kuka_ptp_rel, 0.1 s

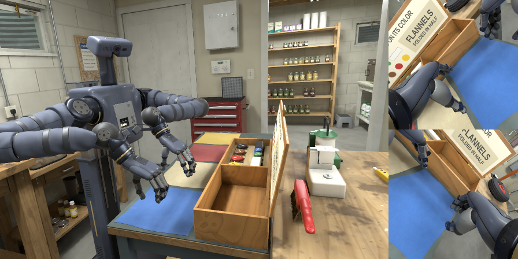R joints 35 86 -37 128 -110 56 -154, 448 -320 73, 0 0 -100, 95 33 0, 38, tips 15 21 124, 21 73 125, 4 73 125, -12 74 122, -27 76 109. L joints 82 -1 -88 105 46 -98 93, 431 -136 71, 0 0 -100, -99 16 0, 96, tips 15 12 123, 21 -106 124, 4 -106 126, -12 -107 121, -28 -104 102. Torso joints 671. Base. Camera 853 -856 432, -41 88 -25, 91 41 -7

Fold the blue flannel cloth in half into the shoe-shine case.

R: PTP_REL {A1 -0.08, A2 0.28, A3 -0.02, A4 0.03, A5 0.15, A6 -0.25, A7 -0.07}
R: GRIP(37.9)
L: PTP_REL {A1 -0.04, A2 -0.18, A3 -0.04, A4 -0.13, A5 -0.05, A6 -0.02, A7 0.04}
